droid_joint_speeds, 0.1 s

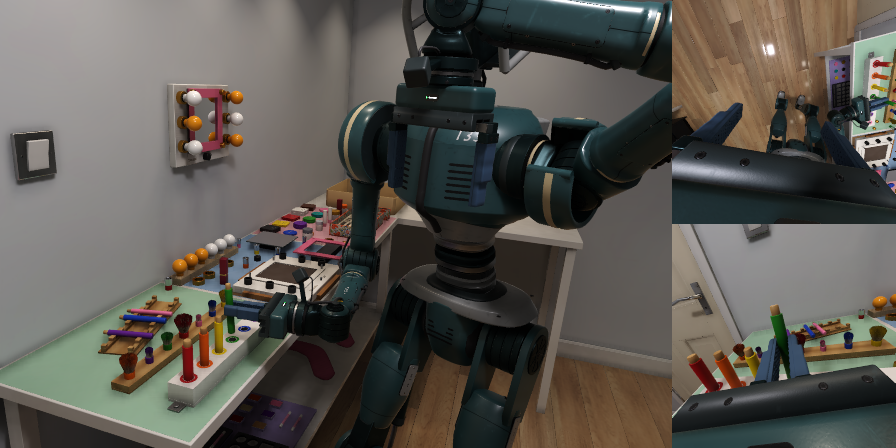R joints -10 8 -32 103 -89 -87 90, 386 -267 108, 58 -81 1, -81 -58 -1, 13. L joints 133 43 -102 106 -55 98 -117, 379 173 438, 0 0 -100, 0 -100 0, 110. Torso joints 456. Base. Camera 894 518 556, -68 -68 -27, -71 70 5

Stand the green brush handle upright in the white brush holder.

[0.00, 0.01, -0.02, -0.19, -0.09, -0.03, 0.11, 1.00, 0.00, 0.00, 0.00, 0.01, 0.00, 0.00, 0.00, 0.00, 0.000, 0.000, 0.000, 0.00]
